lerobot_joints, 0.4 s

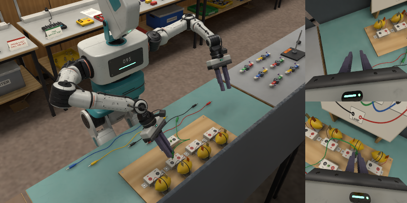R joints 112 32 -122 108 68 -46 66, 562 -87 99, 53 22 -82, 38 -93 0, 11. L joints 68 98 -64 122 86 -58 15, 453 417 152, 55 -11 -83, -20 -98 0, 30. Torso joints 273. Base. Camera 1144 -640 1035, -61 49 -63, 64 77 -2
{"right_j1.pos": 111.8, "right_j2.pos": 32.4, "right_j3.pos": -121.8, "right_j4.pos": 108.3, "right_j5.pos": 67.8, "right_j6.pos": -46.1, "right_j7.pos": 65.9, "right_grip.pos": 8, "left_j1.pos": 68.1, "left_j2.pos": 98.3, "left_j3.pos": -64.4, "left_j4.pos": 121.7, "left_j5.pos": 86.3, "left_j6.pos": -58.2, "left_j7.pos": 14.8, "left_grip.pos": 24, "t1.pos": 273.4, "forward.pos": 0.0, "left.pos": 0.0, "turn_left.pos": 0.0}

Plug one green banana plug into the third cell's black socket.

{"right_j1.pos": 109.7, "right_j2.pos": 32.2, "right_j3.pos": -122.2, "right_j4.pos": 108.4, "right_j5.pos": 64.5, "right_j6.pos": -45.6, "right_j7.pos": 67.7, "right_grip.pos": 0, "left_j1.pos": 68.1, "left_j2.pos": 98.3, "left_j3.pos": -64.4, "left_j4.pos": 121.7, "left_j5.pos": 86.3, "left_j6.pos": -58.2, "left_j7.pos": 14.7, "left_grip.pos": 24, "t1.pos": 273.5, "forward.pos": -0.3, "left.pos": 0.0, "turn_left.pos": 0.0}
